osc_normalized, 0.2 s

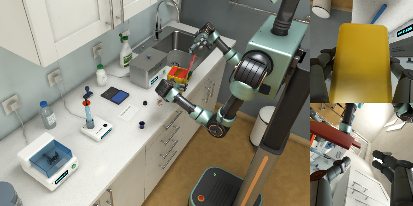R 427 -37 374, -17 98 0, -63 -11 77, 44, tips 0 -31 145, 12 31 147, -12 30 147. L 476 41 166, 15 -85 -50, 98 17 0, 87, tips 0 54 146, 12 -50 147, -12 -51 147. Camera -75 1165 1142, 39 -63 -67, -84 -55 4

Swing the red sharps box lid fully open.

[0.113, -0.215, 0.001, 0.000, 0.000, 0.000, 0.29, 0.000, 0.000, 0.000, 0.000, 0.000, 0.000, 0.000, 0.000, 0.000, 0.042, 0.093, 0.034, 0.002, -0.002, 0.115, -0.15, 0.000, 0.000, 0.000, 0.000, 0.000, 0.000, 0.000, 0.000, 0.000]
